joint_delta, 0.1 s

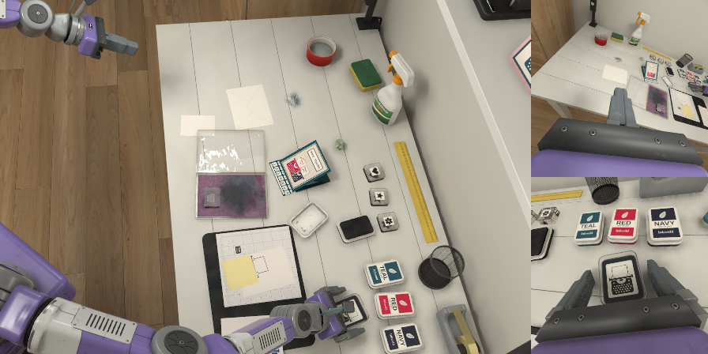R joints 74 76 45 60 46 -12 69, 507 -674 20, 64 -40 -66, -53 -85 0, 94. L joints 36 53 45 94 -4 9 125, 638 94 271, 61 -61 -51, -63 -76 15, 0. Torso joints 267. Camera 60 -633 1297, 42 23 -88, 59 -80 8

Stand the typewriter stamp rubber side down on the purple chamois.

R500500500500500500500467
